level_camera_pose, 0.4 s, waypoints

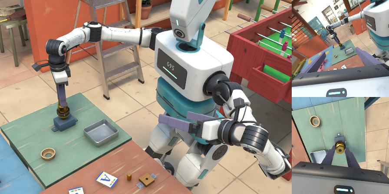R -308 908 1119, 0 100 0, -39 0 92, 43. L 138 680 781, -69 32 65, 72 38 59, 128. Base. Camera 1051, 4 61 79, 100 -6 0
R423727530500600500461500592043 L534670445431532565572538559128 B500500500

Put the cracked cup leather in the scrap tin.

R423727530500600500553500585043 L535670445
